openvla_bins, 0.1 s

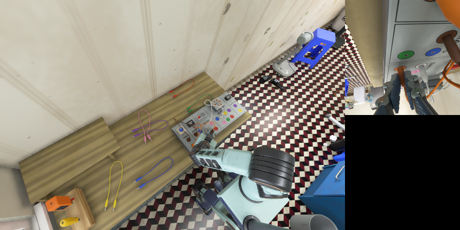R 240 103 957, 43 -32 85, -83 -51 23, 11. Base. Camera 952, 4 -47 -88

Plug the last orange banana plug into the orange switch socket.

128 128 128 128 128 129 39 128 128 128
